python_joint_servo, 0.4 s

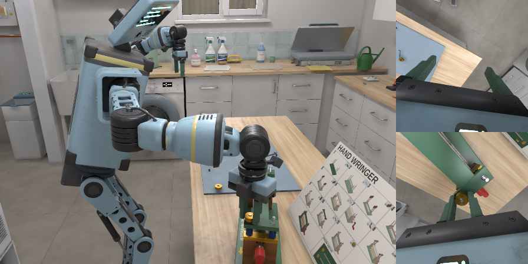R joints 102 100 -86 74 -89 88 -55, 278 -745 176, 0 0 -100, 49 -87 0, 27. L joints 122 63 -79 117 -72 108 -122, 388 304 335, 0 0 -100, 0 100 0, 110. Torso joints 471. Base. Camera -57 -1338 689, 29 88 -38, 95 -32 -1
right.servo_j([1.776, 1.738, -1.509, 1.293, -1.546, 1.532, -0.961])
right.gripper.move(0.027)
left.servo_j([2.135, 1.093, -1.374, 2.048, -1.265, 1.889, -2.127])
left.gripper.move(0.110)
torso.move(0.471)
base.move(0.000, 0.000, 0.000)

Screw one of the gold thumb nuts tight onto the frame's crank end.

right.servo_j([1.715, 1.741, -1.465, 1.296, -1.528, 1.511, -0.112])
right.gripper.move(0.018)
